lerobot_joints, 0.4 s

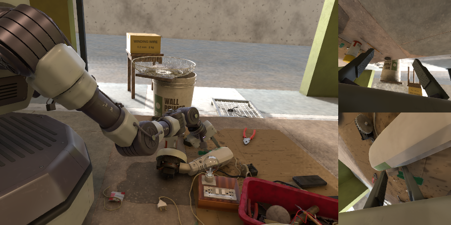R joints 35 13 -18 57 18 -60 -54, 705 -358 48, 51 -38 -77, -59 50 -64, 38. L joints 10 25 -40 144 0 -106 40, 415 122 194, 61 -3 -79, 11 99 4, 104. Torso joints 23. Camera -155 -673 588, 77 50 -39, 56 -82 6
{"right_j1.pos": 34.9, "right_j2.pos": 13.0, "right_j3.pos": -18.5, "right_j4.pos": 57.0, "right_j5.pos": 17.5, "right_j6.pos": -60.0, "right_j7.pos": -54.0, "right_grip.pos": 37, "left_j1.pos": 10.0, "left_j2.pos": 25.0, "left_j3.pos": -40.4, "left_j4.pos": 143.9, "left_j5.pos": 0.2, "left_j6.pos": -105.6, "left_j7.pos": 40.0, "left_grip.pos": 100, "t1.pos": 22.6}

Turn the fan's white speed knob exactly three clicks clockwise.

{"right_j1.pos": 40.7, "right_j2.pos": 11.9, "right_j3.pos": -9.3, "right_j4.pos": 50.1, "right_j5.pos": 5.0, "right_j6.pos": -67.5, "right_j7.pos": -58.9, "right_grip.pos": 37, "left_j1.pos": 10.0, "left_j2.pos": 25.0, "left_j3.pos": -40.4, "left_j4.pos": 143.9, "left_j5.pos": 0.2, "left_j6.pos": -105.6, "left_j7.pos": 40.0, "left_grip.pos": 100, "t1.pos": 22.6}
